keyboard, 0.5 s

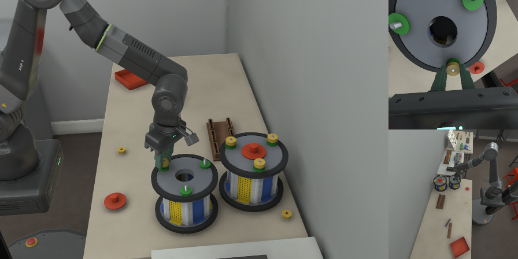R -99 738 869, -14 98 11, -62 0 -79, 25. Base. Camera 903, -1 59 81, 100 2 0

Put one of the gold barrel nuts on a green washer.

> w1 z13
